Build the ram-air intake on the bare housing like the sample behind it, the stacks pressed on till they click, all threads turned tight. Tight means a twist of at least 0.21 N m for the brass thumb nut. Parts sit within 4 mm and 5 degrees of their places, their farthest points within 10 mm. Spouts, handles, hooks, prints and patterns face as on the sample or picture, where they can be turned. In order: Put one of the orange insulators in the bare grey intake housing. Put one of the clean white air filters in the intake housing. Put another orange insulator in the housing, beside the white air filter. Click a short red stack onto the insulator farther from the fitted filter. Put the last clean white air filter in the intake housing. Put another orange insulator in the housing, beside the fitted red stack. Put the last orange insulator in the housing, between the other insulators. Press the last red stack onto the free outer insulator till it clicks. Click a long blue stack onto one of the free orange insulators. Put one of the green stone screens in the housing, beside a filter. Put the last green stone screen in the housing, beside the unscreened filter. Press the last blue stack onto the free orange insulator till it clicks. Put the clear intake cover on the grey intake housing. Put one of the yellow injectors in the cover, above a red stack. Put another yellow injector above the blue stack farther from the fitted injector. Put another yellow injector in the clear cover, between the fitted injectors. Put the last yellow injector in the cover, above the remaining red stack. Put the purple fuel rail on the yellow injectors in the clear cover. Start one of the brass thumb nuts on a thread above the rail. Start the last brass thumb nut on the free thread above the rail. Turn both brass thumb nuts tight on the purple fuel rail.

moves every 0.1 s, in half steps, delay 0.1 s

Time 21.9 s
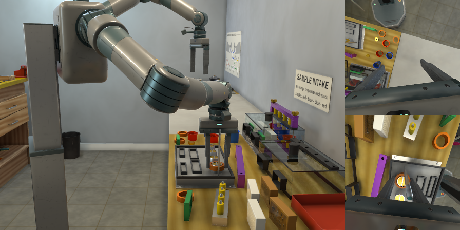C513 R538612520500600500400500500051e492531449 L534543676500600500460500592128e461438701

R497512499
hold
hold
R498500501500500500513
hold
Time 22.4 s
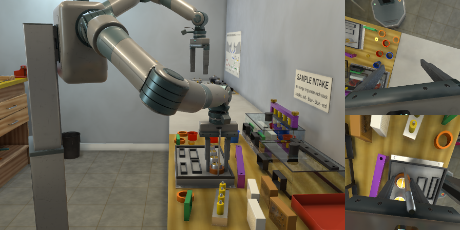C513 R538614519500600500400500500051e492532449 L534543676500600500460500592128e461438701

hold
hold
R497496502
hold
hold
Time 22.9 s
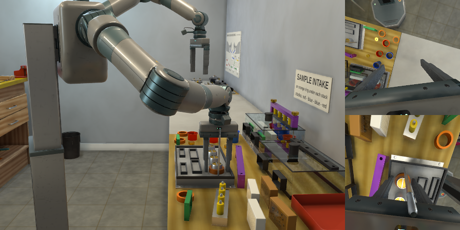C513 R538614519500600500400500500064e492532449 L534543676500600500460500592128e461438701

hold
R498480501
R497458499
R496420491
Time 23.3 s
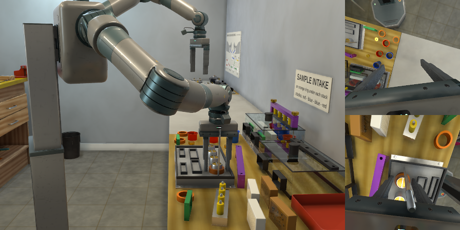C513 R538613520500600500400500500064e492532449 L534543676500600500460500592128e461438701

R491394475500502500500
R485394436500504500500
R481414396500506500500
R492448362500508500500
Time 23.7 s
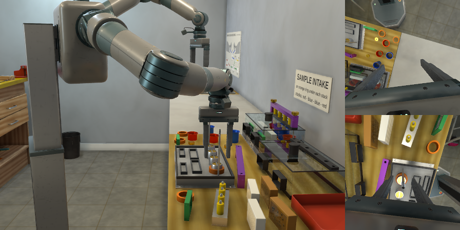C513 R537598514500600500400500501064e491521444 L534543676500600500460500592128e461438701

R511476348500510500500
R543498349500512500500
R570512357500512500500
R594520376500510500500
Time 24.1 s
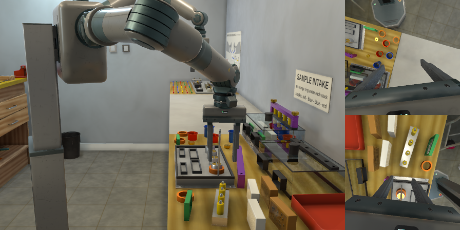C513 R539595490500600500400500507064e485492436 L533543676500600500460500592128e461438701

R604526395500510500500
R588528427
R564526452499506498500
R535516477
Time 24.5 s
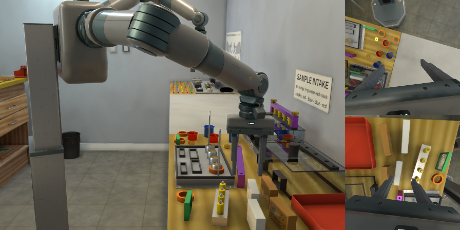C513 R555599474499600501401499512064e486495436 L534543676500600500460500592128e461438701

R516506492
hold
hold
hold
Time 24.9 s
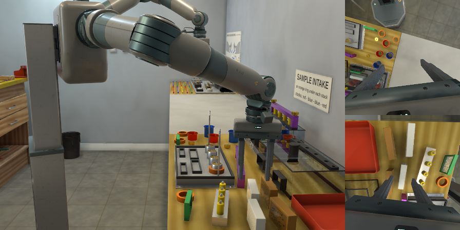C513 R558601472500600500401500513064e487501437 L534543676500600500460500592128e461438701

hold
R497498499500500500482
hold
R497498502
hold
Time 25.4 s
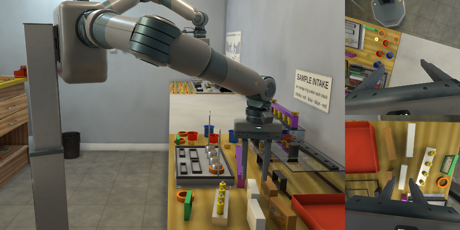C513 R558601472500600500401500513046e487501437 L534543676500600500460500592128e461438701

hold
hold
R497508499
R497522499500498500500
R497538499
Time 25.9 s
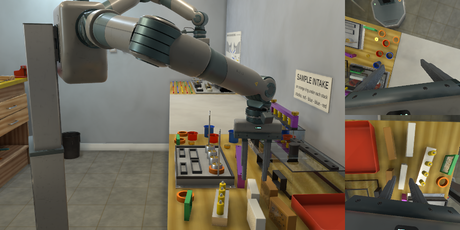C513 R558601472500600500401500513046e487502437 L534543676500600500460500592128e461438701

R497548499
R497550499
R497544499
R496528500
